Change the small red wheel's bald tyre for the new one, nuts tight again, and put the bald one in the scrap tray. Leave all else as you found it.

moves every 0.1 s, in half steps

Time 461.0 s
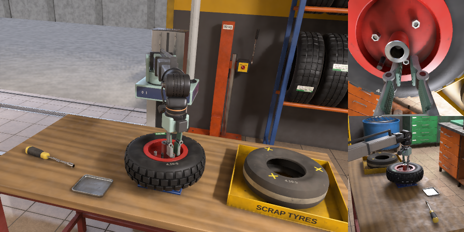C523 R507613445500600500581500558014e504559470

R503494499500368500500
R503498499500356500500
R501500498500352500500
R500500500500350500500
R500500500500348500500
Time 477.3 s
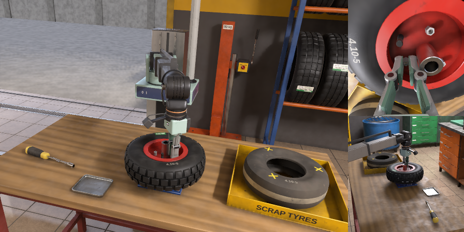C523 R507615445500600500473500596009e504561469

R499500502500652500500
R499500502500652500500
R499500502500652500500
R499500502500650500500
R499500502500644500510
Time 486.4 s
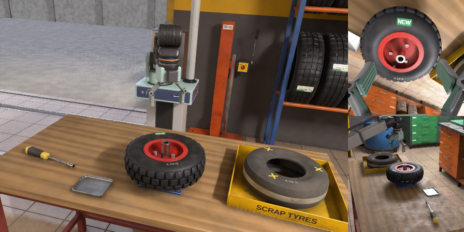C523 R499580466500600500593500538096e497531490

hold
hold
hold
hold
hold
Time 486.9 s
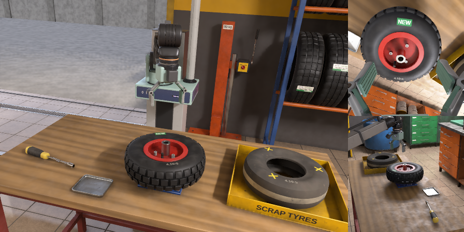C523 R499580466500600500593500538096e497530490

hold
hold
hold
hold
hold
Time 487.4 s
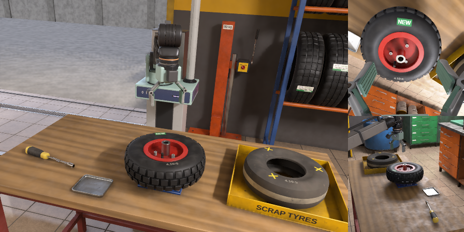C523 R499580466500600500593500538096e497531490

done
